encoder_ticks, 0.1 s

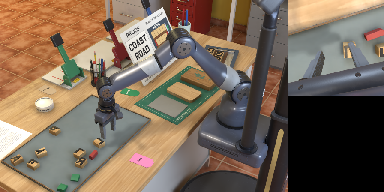R joints -47 53 60 -1 67 -133, 454 415 78, 0 -1 -100, 0 100 -1, 55. Torso joints 445. Base. Camera -403 1448 1189, 45 -69 -57, -84 -55 0
1518,2656,2727,2042,2811,533,55,445,0,0,2048

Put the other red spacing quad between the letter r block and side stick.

1483,2738,2575,2048,2877,517,55,445,0,0,2048
